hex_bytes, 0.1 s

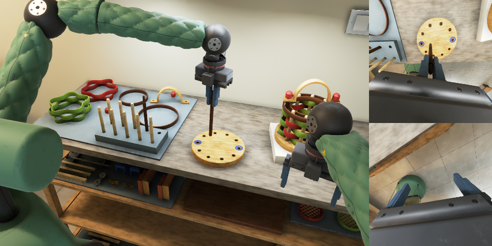R 301 580 540, 0 100 0, 85 0 -53, 110. L 84 516 875, -1 100 0, 82 1 -57, 11. Camera 718, -1 57 82, 100 1 0

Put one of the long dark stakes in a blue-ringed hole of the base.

80080180080080080000085590F81C8028027ECFEE
